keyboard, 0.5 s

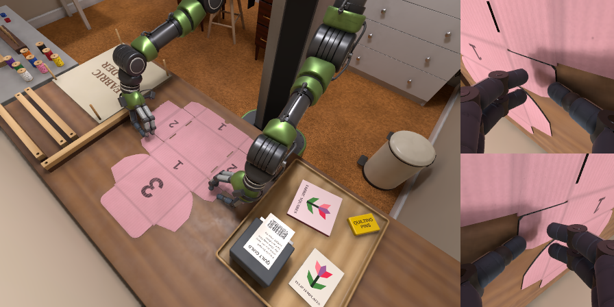R -287 664 508, 29 71 -63, 74 -59 -32, 21, tips 0 -20 145, 12 18 146, -12 18 146. L -30 664 288, -67 71 20, 43 59 -68, 20, tips 0 19 145, 12 -18 147, -12 -18 147. Base. Camera 690, 1 84 54, 100 -1 0

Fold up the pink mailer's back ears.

R> d19 r2 w39 L> d19 r2 w39 x1 thumb 0 -1 0
